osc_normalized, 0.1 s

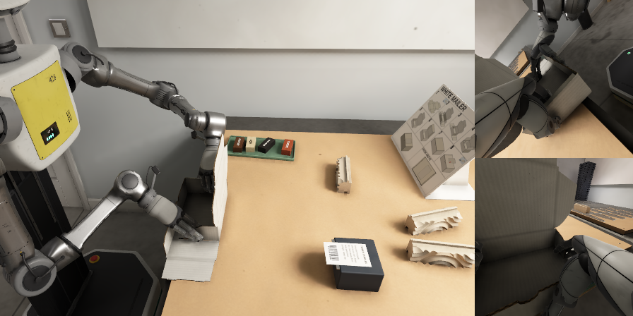R 494 -47 17, 39 34 -85, 73 -67 7, 104, tips 8 -20 128, 27 117 132, 5 129 128, -7 120 128. L 543 121 32, 13 -4 -99, 14 99 -2, 5, tips 17 -41 131, 24 -63 133, 6 -62 133, -11 -66 131. Base. Camera 736 -812 805, -9 82 -56, 100 9 -2

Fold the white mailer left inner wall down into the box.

[0.000, 0.000, 0.000, 0.000, 0.000, 0.000, -1.00, 0.000, 0.000, 0.000, 0.000, 0.000, 0.000, 0.000, 0.000, 0.000, 0.000, 0.000, 0.000, 0.005, 0.003, 0.001, 0.000, 0.000, 0.000, 0.99, 0.001, -0.012, -0.007, -0.001, 0.015, -0.004, 0.000, 0.008, -0.001, 0.000, 0.010, 0.000, 0.000, 0.000, 0.000]
